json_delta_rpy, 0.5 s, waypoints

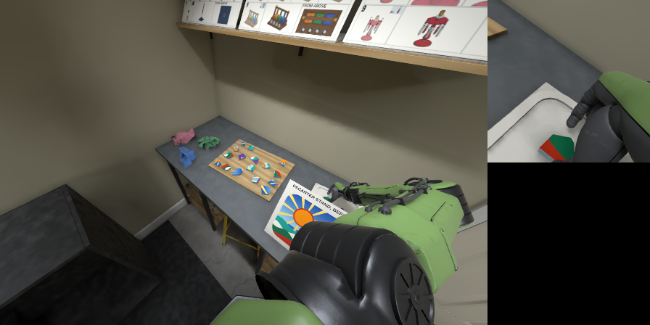R 196 -706 52, 18 14 -97, 43 -90 -5, 27, tips 15 18 124, 15 76 125, 6 43 74, -10 40 66. Base. Head -40 45. Camera 126 -73 788, 54 -44 -72, -64 -77 0

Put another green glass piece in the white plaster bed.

{"arm": {"position": {"x": 4.0, "y": -3.9, "z": 9.0}, "rotation": {"roll": -1.9, "pitch": 2.8, "yaw": 12.8}, "grip": 0.22, "thumb": {"thumb_x": 0.1, "thumb_y": 5.5, "thumb_z": 0.0}, "index": {"index_x": 0.0, "index_y": -5.3, "index_z": 0.0}, "middle": {"middle_x": 0.0, "middle_y": 0.1, "middle_z": -0.1}, "ring": {"ring_x": 0.0, "ring_y": -0.1, "ring_z": -0.3}}, "base": {"forward": 0.1, "left": 0.0, "turn_left": 0.0}, "head": {"pan": 0.2, "tilt": 0.0}}
